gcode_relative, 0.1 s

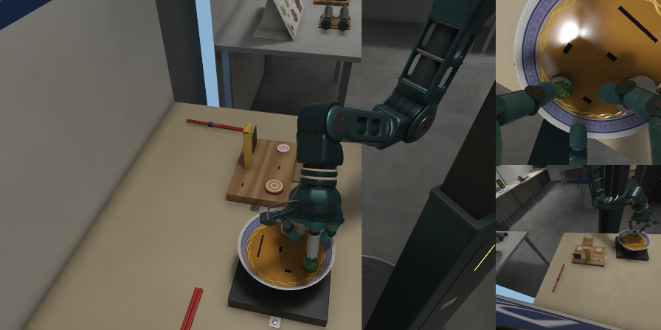R -33 368 142, -1 1 -100, 85 -53 -1, 45, tips 0 -32 153, 26 15 152, -26 15 152. Base. Camera -349 635 729, 66 -30 -69, -43 -90 -2

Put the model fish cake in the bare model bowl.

G91 G1 X16.5 Y-7.3 Z1.2 A0.0 B0.0 C-3.8 S45.0
